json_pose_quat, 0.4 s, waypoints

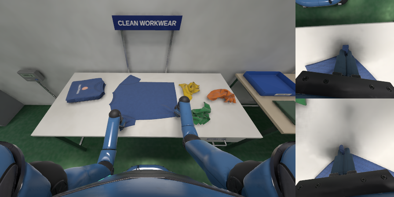R 569 -272 835, 1 0 -100, -71 71 -1, 4. L 452 221 834, 0 0 -100, 25 97 0, 5. Base. Head 0 52. Camera 104 0 1676, 62 0 -79, 0 -100 0
{"right": {"position": [0.569, -0.272, 0.835], "rotation": [0.005, -0.383, 0.924, -0.002], "gripper": 0.004}, "left": {"position": [0.452, 0.221, 0.834], "rotation": [0.002, 0.124, 0.992, 0.002], "gripper": 0.005}, "base": [0.000, 0.000, 0.000], "head": [-0.001, 0.906]}

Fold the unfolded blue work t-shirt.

{"right": {"position": [0.561, -0.272, 0.843], "rotation": [0.003, -0.381, 0.924, 0.001], "gripper": 0.006}, "left": {"position": [0.444, 0.221, 0.842], "rotation": [-0.002, 0.122, 0.993, 0.001], "gripper": 0.006}}
